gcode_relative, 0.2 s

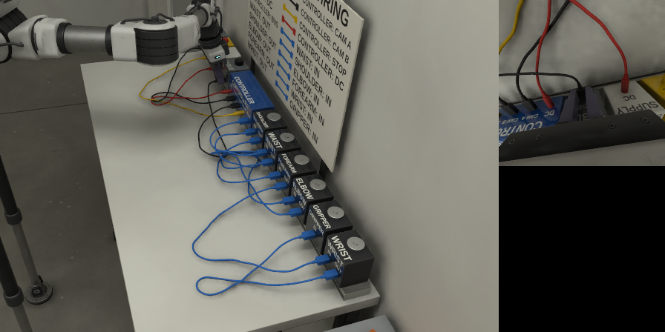R 794 137 854, 23 1 -97, -1 100 1, 15. Base. Camera 382 -1231 1696, 28 72 -64, 95 -32 6

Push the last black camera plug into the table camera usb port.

G91 G1 X-0.4 Y0.0 Z-0.3 A-0.3 B-0.1 C0.2 S29.8
